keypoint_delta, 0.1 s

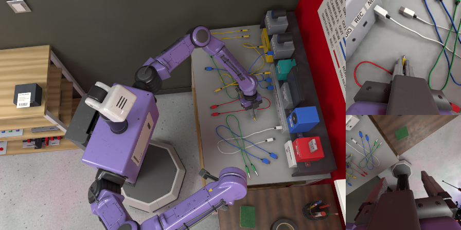R 111 1091 125, 0 100 0, -31 0 -95, 94. L 319 1510 564, 22 86 -45, -90 -1 -44, 10. Base. Camera 1528, -6 93 36, 100 7 0

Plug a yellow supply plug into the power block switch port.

R500500500 L500499500509500504492500496 B500500500
